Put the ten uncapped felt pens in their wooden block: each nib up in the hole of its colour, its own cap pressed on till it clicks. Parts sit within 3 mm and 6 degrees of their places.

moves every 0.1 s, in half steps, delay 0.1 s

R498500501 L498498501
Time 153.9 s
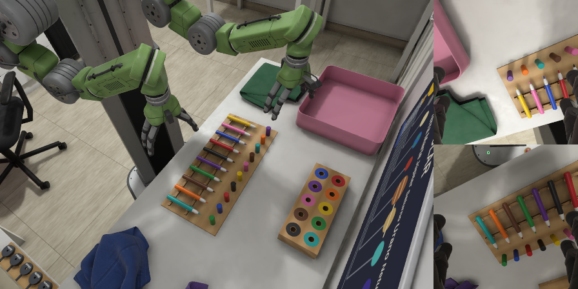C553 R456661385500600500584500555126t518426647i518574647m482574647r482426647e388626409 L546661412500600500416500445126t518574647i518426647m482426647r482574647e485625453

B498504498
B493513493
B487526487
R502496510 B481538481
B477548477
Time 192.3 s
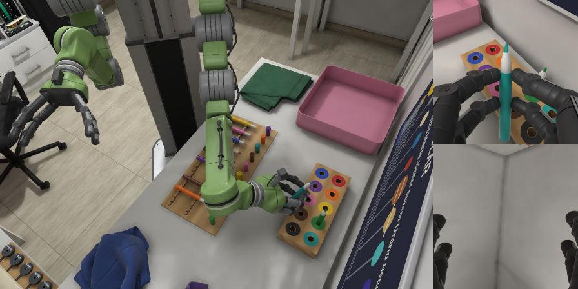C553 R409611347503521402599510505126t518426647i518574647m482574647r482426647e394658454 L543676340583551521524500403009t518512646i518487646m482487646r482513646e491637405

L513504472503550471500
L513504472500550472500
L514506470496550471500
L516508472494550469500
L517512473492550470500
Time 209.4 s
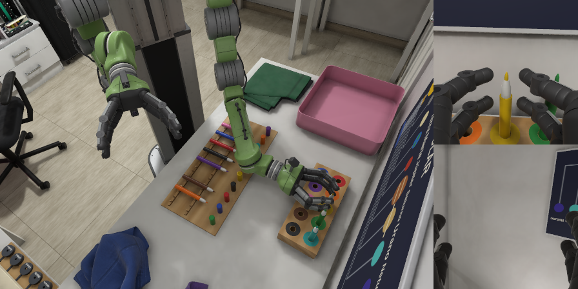C553 R455611342533521408593510535126t518426647i518574647m482574647r482426647e407658440 L565686345585507447447500415027t518522647i518479646m482478647r482521647e499665454

L426498544519498530500
L409502548523498537500
L401504546526500541500
L399506542527500542500t500497499i500502500m500504499r500497499
L399510538527500542500t500496499i500504499m500506498r500495498
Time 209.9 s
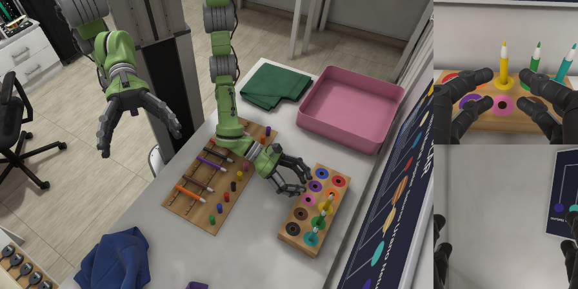C553 R455611343533521408593510535126t518426647i518574647m482574647r482426647e407658440 L546686355578538451447500415027t518522647i518479646m482478647r482521647e494666463

L398510534527500542500t500493498i500509498m500511497r500490497
L398512529527498542500t500499500i500501500m500501500r500499500
L395512524527498542500t500497499i500505499m500505499r500495499e487484468
L394512520527498542500t500502501i500497501m500496501r500504501e487482461
L394512512527498542500i500498501m500497501r500503501e486478452
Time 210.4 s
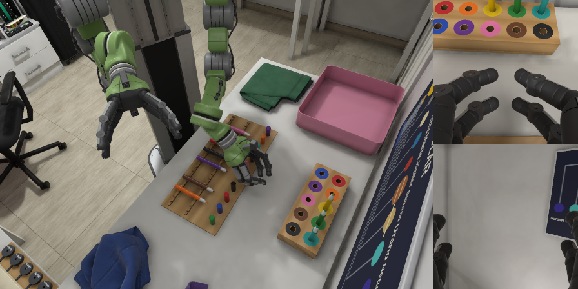C553 R455611343533521408593510535126t518426647i518574647m482574647r482426647e407658440 L515691365554577466446500416016t518516646i518484645m482485645r482515645e490661459

L396514507528498544500
L395518502528498544500
L397518494527496542500
L397518487527496542500
L403518481525498539500
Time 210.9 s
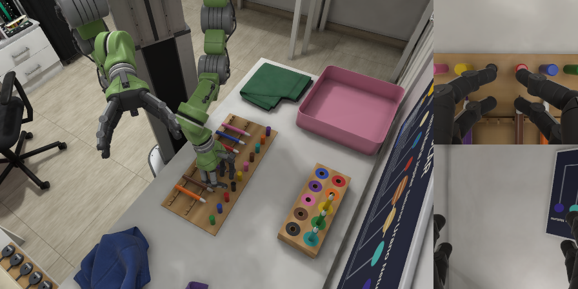C553 R455611342533521408593510535126t518426647i518574647m482574647r482426647e407658440 L489696366524596485447500415020t518518646i518482646m482482646r482518646e487656449

L413520479520498532500
L436518481513498520500
L461514487505498511500
L482506495500498504500
hold
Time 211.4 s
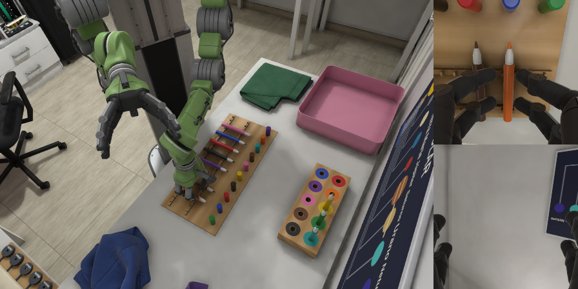C553 R455611342533521408593510535126t518426647i518574647m482574647r482426647e407658440 L468701361500600500447500415020t518518646i518482646m482482646r482518646e483649436

hold
hold
hold
L501500502
L501506502
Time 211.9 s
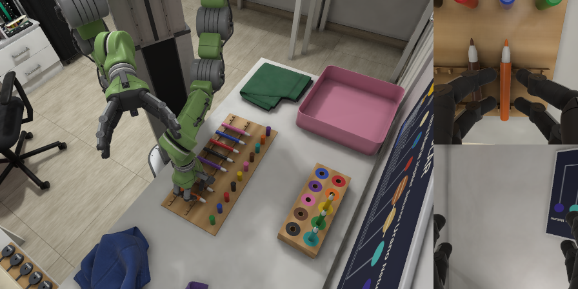C553 R455611342533521408593510535126t518426647i518574647m482574647r482426647e407658440 L467701361500600500448500415020t518518646i518482646m482482646r482518646e483649436

L501516502
L501526502
L501532502
L501530502
L501522502
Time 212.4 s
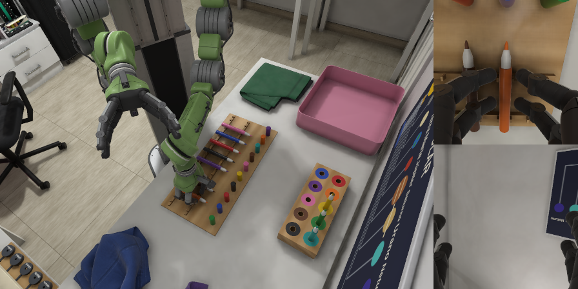C553 R455611342533521408593510535126t518426647i518574647m482574647r482426647e407658440 L468707361500600500448500415020t518518646i518482646m482482646r482518646e483651436

L502514503t500495500i500505500m500505500r500496500
L502506503
L501502502r500496500
Lt500498500i500505500m500505500r500496500
Lt500501500i500500499m500501500r500496500
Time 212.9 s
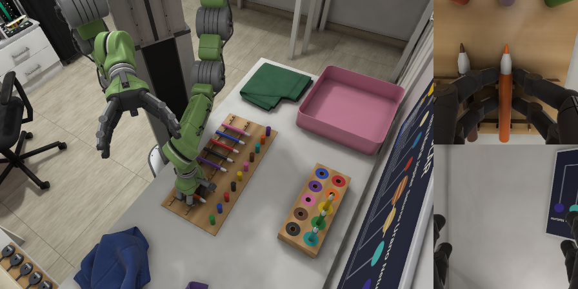C553 R455611343533521408593510535126t518426647i518574647m482574647r482426647e407658440 L468710361500600500448500415013t518514647i518485647m482485647r482514646e483651436

Lt500499500i500501500r500499500
Lt500495498i500507497m500507497r500494498
L502494503t500490496i500514495m500514494r500488495
L503482505t500488495i500518492m500518492r500484492
L516470511498500497500i500516493
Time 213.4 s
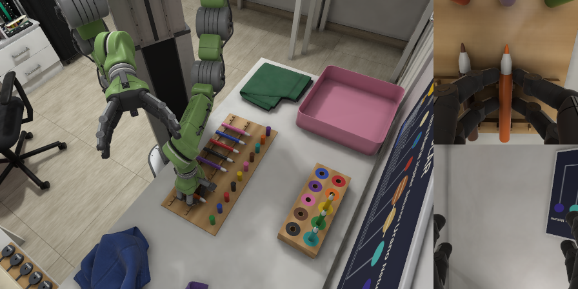C553 R455611342533521408593510535126t518426647i518574647m482574647r482426647e407658440 L468708361500600500448500415010t518513646i518487646m482487646r482513646e483651437

L536460520496500493500m500515494r500484493
L561454530489500483500
L581452534482500471500
L592454534479500463500
L596456529479500459500
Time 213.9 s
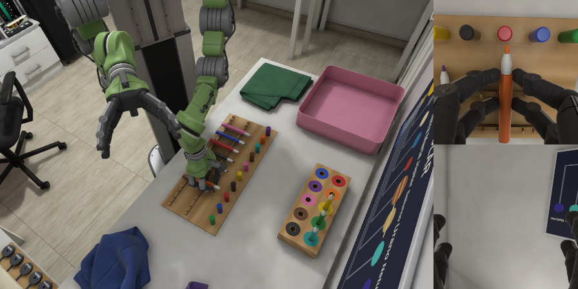C553 R455611343533521408593510535126t518426647i518574647m482574647r482426647e407658440 L485697367518598488448499415010t518513646i518487646m482487646r482513646e487656449

L599458522478500457500
L602462516476500458500
L604464510476500458500
L606466506476500458500
L608468503476500458500
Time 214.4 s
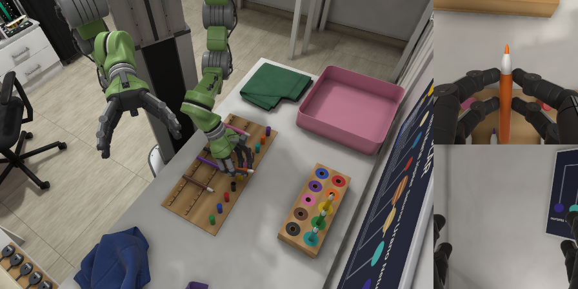C553 R455611342533521408593510535126t518426647i518574647m482574647r482426647e407658440 L513687370551580468448500415010t518513646i518487646m482487646r482513646e490661463

L608472498476500458500
L606474492473502458500
L607478487473502458500
L607480482474500459500
L607484475474500459500
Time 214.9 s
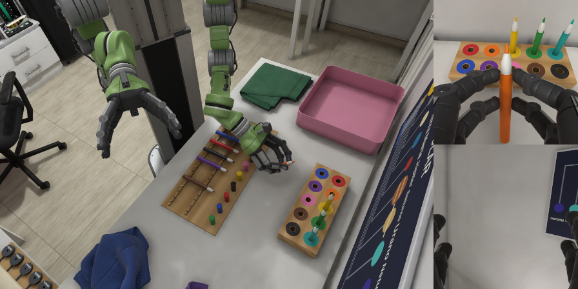C553 R455611343533521408593510535126t518426647i518574647m482574647r482426647e407658440 L542679367574548454447500415010t518513646i518487646m482487646r482513646e494666471

L607490470473500458500
L606496469473500458500
L596504465477502463500
L586516464480502468500
L565526471485502476500
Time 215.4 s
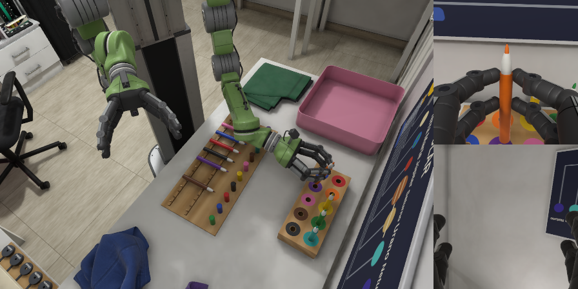C553 R455611343533521408593510535126t518426647i518574647m482574647r482426647e407658440 L569678358585511448448500415010t518513646i518487646m482487646r482513646e498668466

L538530481493502488500
L516524492497502495500
hold
L498502501500500500500
hold
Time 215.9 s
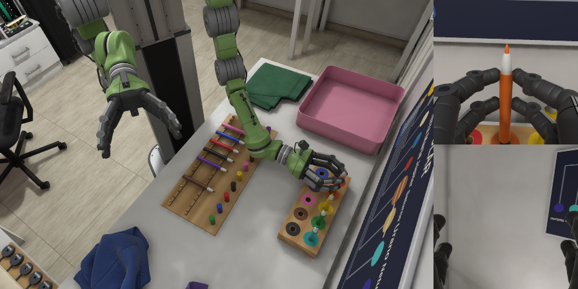C553 R455611343533521408593510535126t518426647i518574647m482574647r482426647e407658440 L574683355585504447447500415010t518513646i518487646m482487646r482513646e500668462

hold
L500504500499500498500
L500510500
L500516500
L498518501
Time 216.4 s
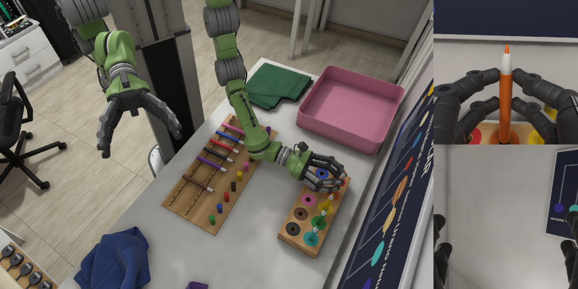C553 R455611342533521408593510535126t518426647i518574647m482574647r482426647e407658440 L574685355585503447447500415010t518513646i518487646m482487646r482513646e501668461

L499526503
L499534503t500491496i500512495m500511496r500488495
L499530503t500497499i500504499m500504499r500496499
L498524501t500501500i500499500m500499500r500501500
L498516501t500501500i500499500m500499500r500501500
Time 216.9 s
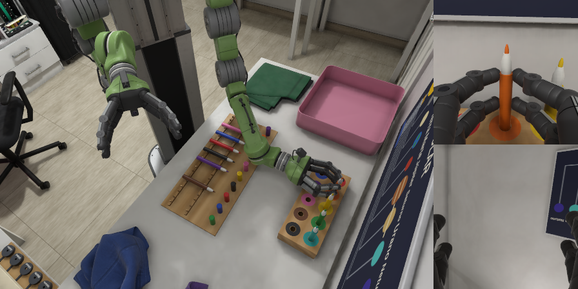C553 R455611342533521408593510535126t518426647i518574647m482574647r482426647e407658440 L574693355585503447447500415011t518514647i518486646m482487646r482514646e501667459

L498506501t500502500i500498500m500498500r500502500
L499504503t500502500i500498500m500498500r500502500
Lt500506500i500494500m500494500r500506500
Lt500506500m500494500
Li500495500
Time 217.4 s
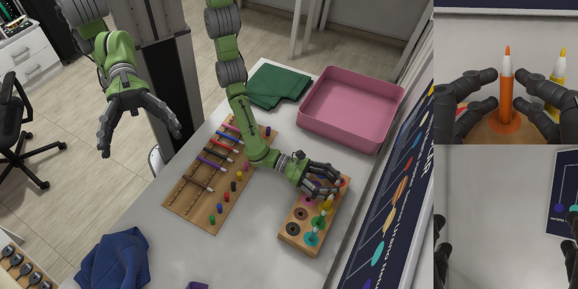C553 R455611343533521408593510535126t518426647i518574647m482574647r482426647e407658440 L574694355585503447447500415020t518518647i518482646m482483646r482518646e501667459

hold
Lr500501500
L499488503
L499476503
L498464504502500503500
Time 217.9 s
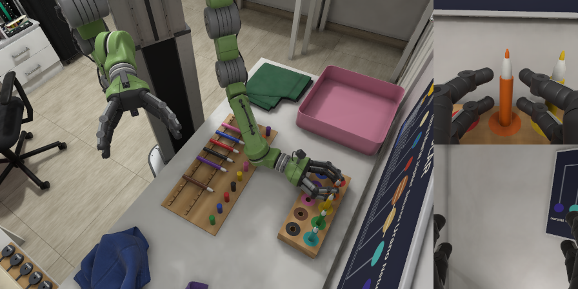C553 R455611342533521408593510535126t518426647i518574647m482574647r482426647e407658440 L574693355585503447447500415027t518521647i518479646m482479647r482521647e501667459

L496454505505500508500
L482458513510500515500
L462472526514500522500
L442486539518498529500
L428494550521498534500
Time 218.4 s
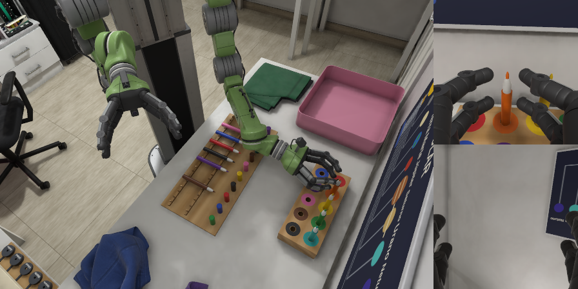C553 R455611343533521408593510535126t518426647i518574647m482574647r482426647e407658440 L567685360583522449447500415027t518521647i518479646m482479647r482521647e498668468

L421502555525500539500
L418506557526500541500t500499500
L417508555526500541500t500498500i500502500m500502500r500498500
L419512556527498542500t500495498i500507498m500507498r500493498
L421514555527498542500t500498500i500502500m500502500r500498500
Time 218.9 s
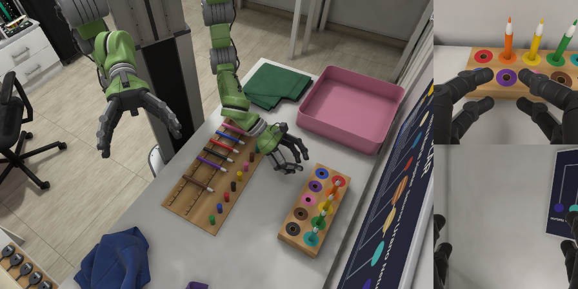C553 R455611343533521408593510535126t518426647i518574647m482574647r482426647e407658440 L545687375567560458447500415023t518519646i518480646m482481646r482519646e495666476

L421514555527498542500t500497499i500504499m500504499r500496499e499492503
L422516556527498542500t500494498i500508497m500508497r500492497e499494498
L422516556526498541500t500501501i500499501m500499501r500501501
L422518556527498542500t500502501
L424518555527496542500
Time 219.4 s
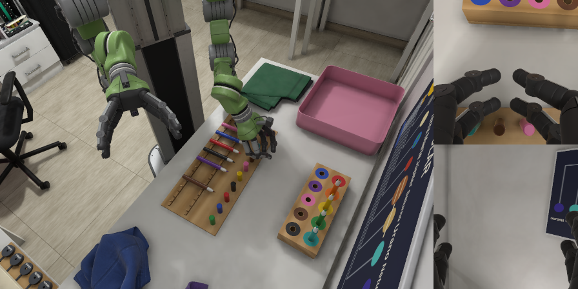C553 R455611342533521408593510535126t518426647i518574647m482574647r482426647e407658440 L523692390539588475447499415017t518517646i518484646m482484646r482516646e494664478

L424520555527496542500
L424524555528498541500
L427524553526498538500
L432524550521498534500
L446522541516498525500
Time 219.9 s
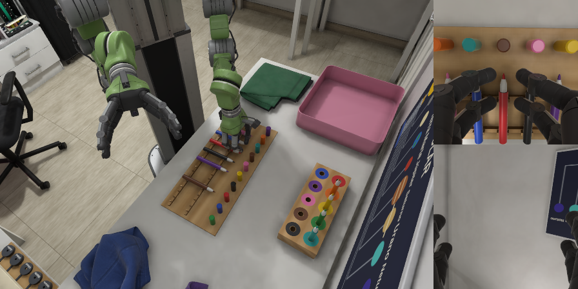C553 R455611342533521408593510535126t518426647i518574647m482574647r482426647e407658440 L502698404506600495447499415021t518518646i518482647m482482647r482518647e494660479

L463520531510498512500
L480512517505498504500
L491506508
hold
hold
